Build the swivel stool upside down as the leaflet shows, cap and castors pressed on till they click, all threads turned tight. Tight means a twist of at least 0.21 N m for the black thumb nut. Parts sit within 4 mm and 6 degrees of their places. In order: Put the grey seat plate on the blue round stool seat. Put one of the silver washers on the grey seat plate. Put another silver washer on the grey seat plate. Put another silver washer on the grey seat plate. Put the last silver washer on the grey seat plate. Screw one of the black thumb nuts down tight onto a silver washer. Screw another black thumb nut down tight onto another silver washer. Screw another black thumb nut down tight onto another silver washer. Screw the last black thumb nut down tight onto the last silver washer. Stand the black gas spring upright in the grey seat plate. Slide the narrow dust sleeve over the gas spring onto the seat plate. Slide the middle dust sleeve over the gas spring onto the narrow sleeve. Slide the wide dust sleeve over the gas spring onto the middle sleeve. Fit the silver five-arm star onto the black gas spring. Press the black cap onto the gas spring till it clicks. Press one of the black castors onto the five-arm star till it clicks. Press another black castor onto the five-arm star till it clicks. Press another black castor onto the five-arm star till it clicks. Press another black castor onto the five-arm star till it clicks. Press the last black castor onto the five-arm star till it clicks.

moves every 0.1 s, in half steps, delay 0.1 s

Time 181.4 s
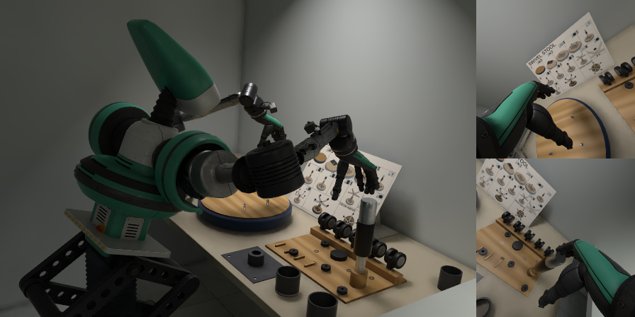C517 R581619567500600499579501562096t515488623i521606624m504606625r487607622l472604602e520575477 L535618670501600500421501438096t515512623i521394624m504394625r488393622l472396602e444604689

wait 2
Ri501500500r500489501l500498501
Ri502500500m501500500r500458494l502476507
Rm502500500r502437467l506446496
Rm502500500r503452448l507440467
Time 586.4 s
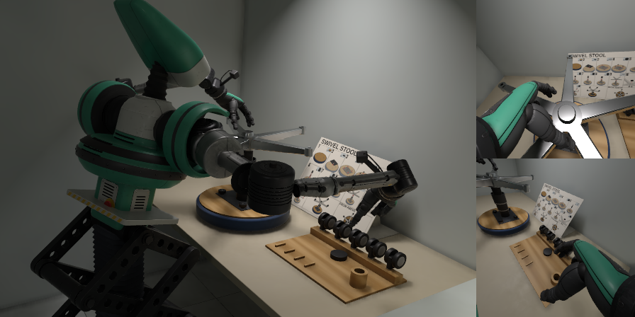C517 R586633561457588520543501590084t515497624i523596625m506596625r490540566l479538559e521591497 L509603700538589475448498415096t519515622i524399625m506399625r490460565l478460558e397584708

L405436529498530498500t498494502
L388454540498530498500t499496501l500501501
L380474546500526498500
L376496550500522498500t500499500
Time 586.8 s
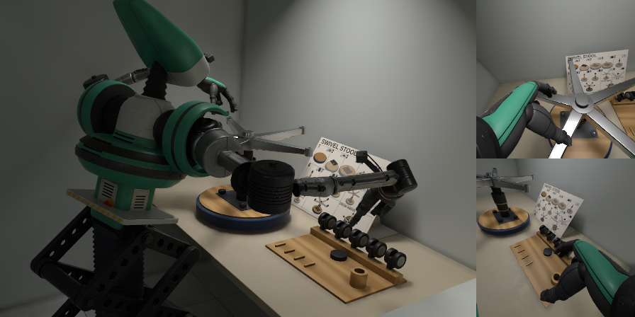C517 R586633561457588520543501590084t515497624i523596625m506596625r490540566l479538559e521591497 L489592706534588468433499426093t515508624i524399625m506399625r490460566l479461559e379581705

L375506552498520498500
L375516554498518500500
L377520554500518500500
L379530552500520500500
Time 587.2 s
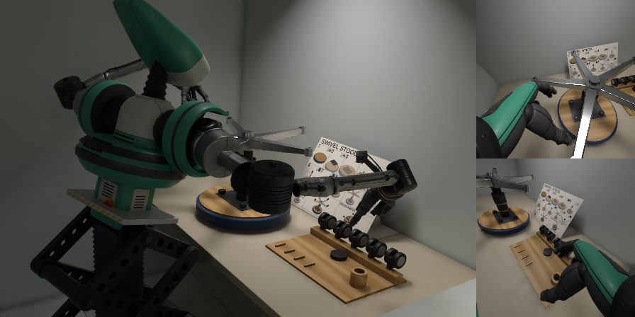C517 R586633561457588520543501590084t515497624i523596625m506596625r490540566l479538559e521591497 L462594717530588463423499436093t515507624i524399625m506399625r490460566l479461559e357583693

L380536550498520500500
L382544548498520500500e460502456
L382550544500518500500e468506462
L386558540500512500500
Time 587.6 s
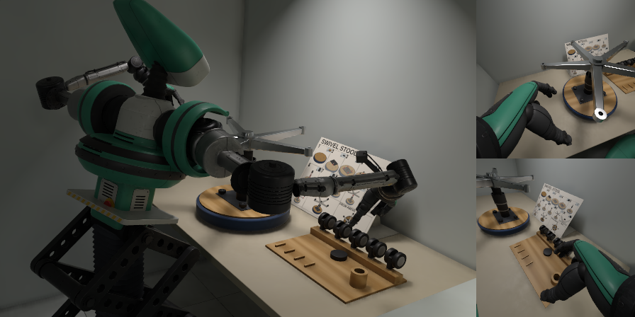C517 R586633561457588520543501590084t515497624i523596625m506596625r490540566l479538559e521591497 L437603727525588459415500447093t515507624i524399625m506399625r490460566l479461559e345582681

L388566536
L391574532
L395576529
L403576527
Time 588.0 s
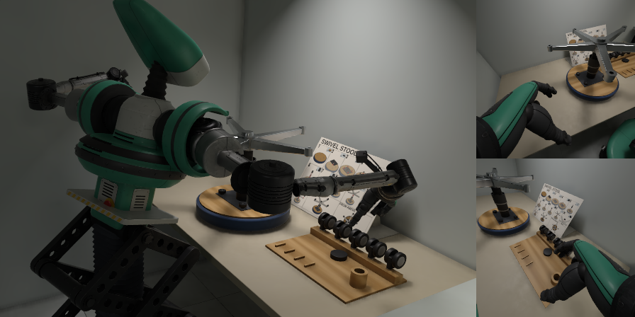C517 R586633561457588520543501590084t515497624i523596625m506596625r490540566l479538559e521591497 L414617734524588458413500450093t515507624i524399625m506399625r490460566l479461559e339582673

L415572522
L435558515
L456540508
L478520505
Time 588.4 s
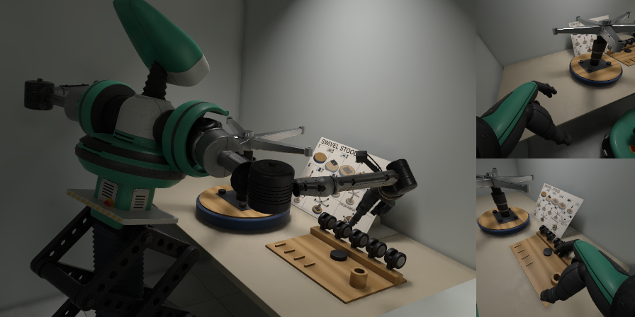C517 R586633561457588520543501590084t515497624i523596625m506596625r490540566l479538559e521591497 L398631738524587458413500450093t515507624i524399625m506399625r490460566l479461559e337582670

hold
L500500500
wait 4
L502502502
hold
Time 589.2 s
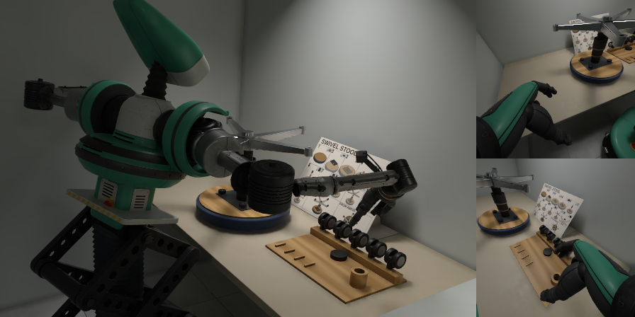C517 R586633561457588520543501590084t515497624i523596625m506596625r490540566l479538559e521591497 L396632739524588458413500450093t515507624i524399625m506399625r490460566l479461559e337582670

hold
hold
R500496500 L500496500
R500484498e500472498 L500484500e500484500
